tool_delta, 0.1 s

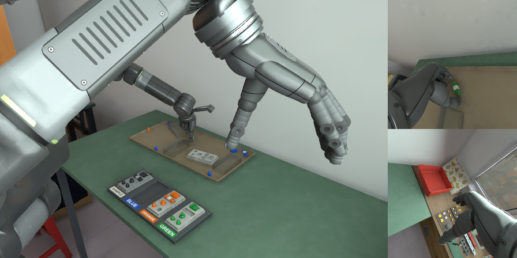R 100 189 333, 0 100 0, 99 0 -14, 96, tips 15 -12 123, 21 106 124, 4 106 125, -13 107 122, -28 104 102. L -29 636 1207, 0 100 2, -6 2 -100, 35, tips 15 -12 125, 15 -81 125, 6 -43 74, -10 -40 66, -21 -39 60. Base. Camera 661, -1 45 89, 100 3 0

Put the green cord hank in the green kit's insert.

R500500500 L500500503500500500500t500500500i500500500m500500500r500500500l500500500 B500500500
